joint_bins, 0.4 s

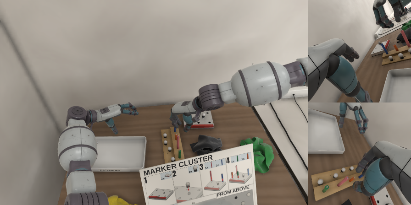R joints 100 36 -109 106 46 -44 57, 675 2 164, 0 0 -100, 82 57 0, 26, tips 21 35 153, 30 81 155, 6 81 154. L joints 55 26 -16 54 96 -77 -83, 824 250 121, 16 -47 -87, -27 83 -49, 119, tips 21 14 152, 30 -130 154, 6 -130 154. Torso joints 532. Base. Camera 28 240 931, 73 -14 -66, -24 -97 -6

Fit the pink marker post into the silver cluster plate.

123 124 130 132 120 122 136 55 128 128 128 128 128 128 128 128 128 128 128 128 128 128 128 128 255 128 128 128 128 128 128 128 128 128 128 128 128 128
